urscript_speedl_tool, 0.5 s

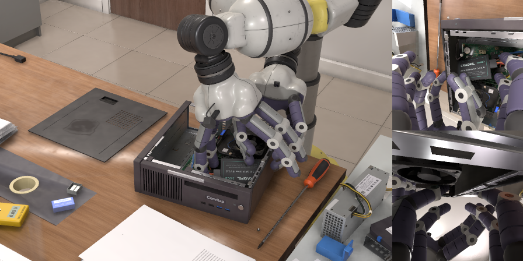R 178 827 1159, -21 50 -84, 98 5 -21, 38, tips 29 -32 234, 29 32 234, -29 32 234, -29 -32 234. L 147 841 1139, 36 93 -11, -85 37 38, 202, tips 30 115 235, 29 -115 234, -29 -115 235, -29 115 234. Camera 930, 1 55 84, 100 -2 0

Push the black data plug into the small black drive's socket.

speedl(in_tool([0.000, 0.000, 0.000, 0.00, 0.00, 0.00]), a=5) # right
rq_move(207) # right
set_thumb([0.000, 0.000, 0.000]) # right
set_index([0.000, 0.000, 0.000]) # right
set_middle([0.000, 0.000, 0.000]) # right
set_ring([0.000, 0.000, 0.000]) # right
speedl(in_tool([0.001, 0.001, 0.007, 0.00, 0.00, 0.00]), a=5) # left
rq_move(0) # left
set_thumb([0.000, 0.000, 0.000]) # left
set_index([0.000, 0.000, 0.000]) # left
set_middle([0.000, 0.000, 0.000]) # left
set_ring([0.000, 0.000, 0.000]) # left
